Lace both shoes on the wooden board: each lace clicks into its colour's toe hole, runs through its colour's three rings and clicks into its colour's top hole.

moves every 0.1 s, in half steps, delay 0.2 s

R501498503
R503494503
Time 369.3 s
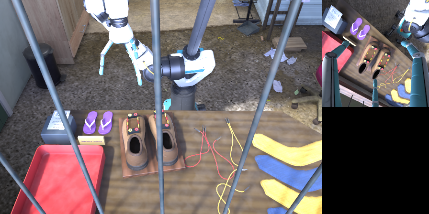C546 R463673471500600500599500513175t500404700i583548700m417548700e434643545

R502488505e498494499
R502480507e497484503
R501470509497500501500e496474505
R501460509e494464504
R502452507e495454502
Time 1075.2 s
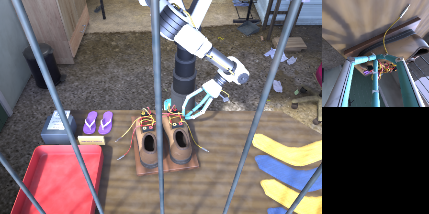C546 R525736466435570470460435436003t500496700i506505700m490506700e508625477

Rm506496499
Rt500504499i495496498m504498498
Rt500508497i490493496m509495495
hold
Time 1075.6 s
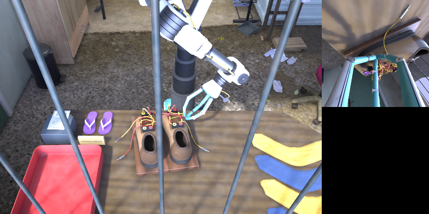C546 R526736466436570470460435435000t500496700i506504700m494504700e507625477

Rt500509496i489493495m510494495
Rt500510497i488492495m512493495
R500498500t500511496i486491494m513493494
R506496502501500496500t500512496i485491494m515492494
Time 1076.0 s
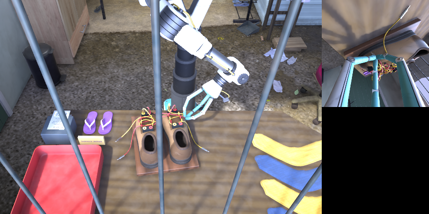C546 R526736466436570469460435435000t500497699i505504699m493503699e507625477

R513490501501500486500t500513495i484490493m516492493
R519482501504500474500
R522476500503500469500
R521478502503500469500
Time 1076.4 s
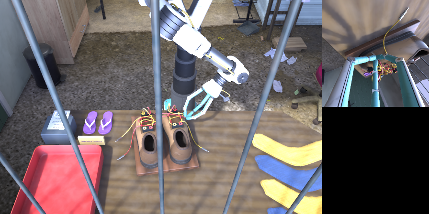C546 R528736466440575470456438435000t500498699i505504699m493503699e504623477

R514484501502500479500
hold
hold
R504498501
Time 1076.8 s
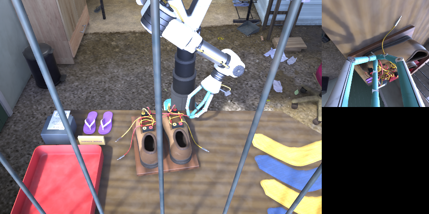C546 R531734466451583471448446434000t500498699i505504699m493503699e496619476

R504498501t500504499i494495498m506497498
Rt500503499i495496498m505498498
hold
hold
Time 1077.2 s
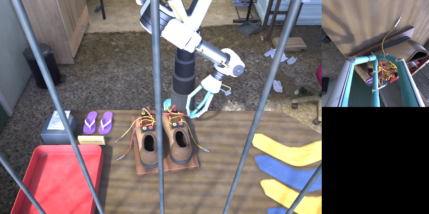C546 R531734466452583471448446434000t500497699i505504700m493504700e497619476

hold
R502496501499510485500t500504498
R504492501501518470500i495497498
R504490501501526458500
R504488501503528454500
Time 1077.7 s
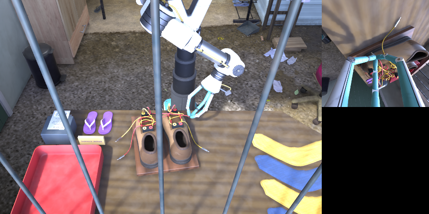C546 R531734466454585473444449435000t500497699i505504700m493504699e492619475

R504490501504532450500
R504490500506534451500t500503499
R504490500508534452500
R506490500510534452500
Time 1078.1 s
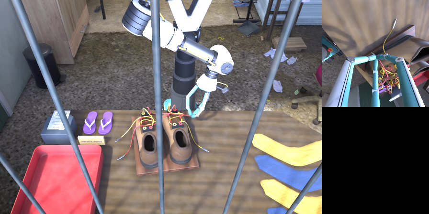C546 R533733466474595481422468446000t500497699i505505700m493504699e473618475

R506490500512534451500
R506494502516536453500
R506500500517532457500
R508508501516530463500
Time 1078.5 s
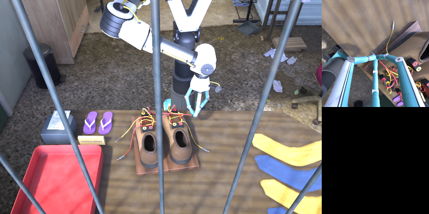C546 R535732466499599490408495462000t500496699i505505700m493504699e454623479

R513524501513522473500
R517540500510516480500e475542510
R522556500
R523568500502504494500
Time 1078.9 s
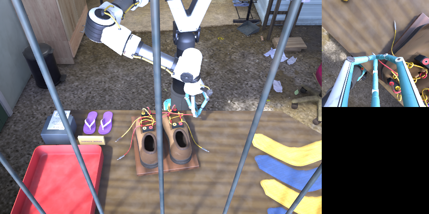C546 R538734467518598498404517478000t500496699i505505700m493504699e444630482

R523568502
R517562500
R510548502
R506534502
